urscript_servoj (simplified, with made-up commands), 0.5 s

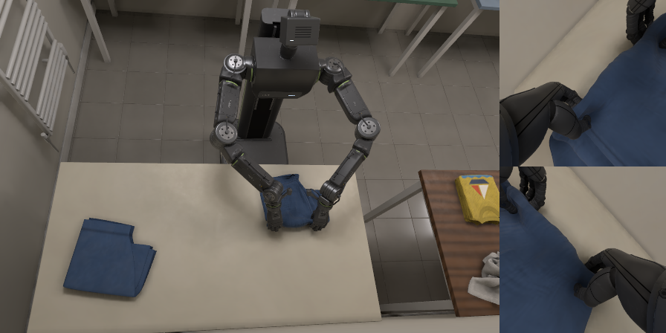R joints 84 16 -104 65 69 -49 51, 650 -36 15, -11 4 -99, 98 18 -10, 15, tips 14 32 100, 17 58 104, 3 61 104, -10 63 103, -23 65 92. L joints 88 27 -111 70 76 -43 45, 656 132 15, -11 -3 -99, -98 17 10, 11, tips 15 -35 99, 18 -56 104, 3 -61 104, -11 -63 102, -23 -64 92. Torso joints 659. Base. Camera 1014 -350 1445, -40 14 -91, 7 99 12
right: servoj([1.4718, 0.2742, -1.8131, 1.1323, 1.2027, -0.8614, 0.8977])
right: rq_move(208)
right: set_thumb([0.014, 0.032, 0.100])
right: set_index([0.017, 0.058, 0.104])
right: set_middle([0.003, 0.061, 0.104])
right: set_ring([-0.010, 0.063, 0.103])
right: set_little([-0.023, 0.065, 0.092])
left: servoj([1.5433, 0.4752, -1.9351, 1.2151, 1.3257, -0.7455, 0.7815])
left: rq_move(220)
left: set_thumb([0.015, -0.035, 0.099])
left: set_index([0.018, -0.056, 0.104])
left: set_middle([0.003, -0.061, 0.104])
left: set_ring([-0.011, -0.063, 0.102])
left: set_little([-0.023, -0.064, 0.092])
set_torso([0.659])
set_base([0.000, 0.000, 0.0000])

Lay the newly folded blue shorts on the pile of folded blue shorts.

right: servoj([1.4779, 0.2986, -1.8189, 1.1883, 1.1792, -0.8698, 0.9364])
right: rq_move(166)
right: set_thumb([0.013, 0.023, 0.104])
right: set_index([0.017, 0.059, 0.105])
right: set_middle([0.004, 0.062, 0.105])
right: set_ring([-0.010, 0.058, 0.102])
right: set_little([-0.023, 0.059, 0.092])
left: servoj([1.5514, 0.4982, -1.9396, 1.2641, 1.2982, -0.7504, 0.8179])
left: rq_move(181)
left: set_thumb([0.013, -0.020, 0.104])
left: set_index([0.018, -0.059, 0.105])
left: set_middle([0.003, -0.059, 0.106])
left: set_ring([-0.011, -0.060, 0.103])
left: set_little([-0.023, -0.061, 0.092])
set_torso([0.658])
